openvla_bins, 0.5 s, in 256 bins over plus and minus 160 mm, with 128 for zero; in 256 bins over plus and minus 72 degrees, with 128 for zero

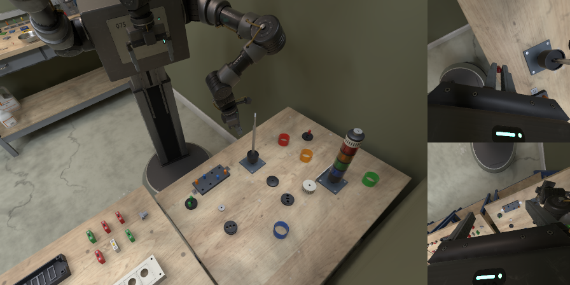R -200 -273 824, 8 67 73, 90 -37 24, 110. L 116 -55 1100, 38 62 68, 1 73 -68, 11. Base. Camera 862, -8 -67 -73

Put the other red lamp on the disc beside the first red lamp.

128 128 128 128 128 128 255 201 87 157 125 107 104 0 128 128 128
